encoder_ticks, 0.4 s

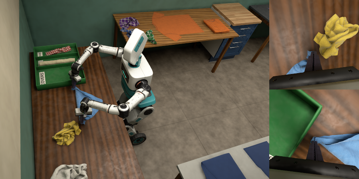R joints 95 29 -97 78 88 -80 24, 586 -160 40, 17 0 -99, -42 90 -7, 1. L joints 101 39 -106 80 93 -75 -50, 590 249 42, 18 0 -98, 98 -1 18, 2. Torso joints 264. Base. Camera 686 1254 1606, -31 -59 -74, -93 34 12
3128,2372,948,2933,3045,1132,2324,1,3195,2490,845,2954,3108,1193,1476,2,264,0,0,2048

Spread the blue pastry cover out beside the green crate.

3127,2372,948,2933,3045,1132,2323,40,3195,2490,845,2954,3108,1193,1476,0,264,0,0,2048
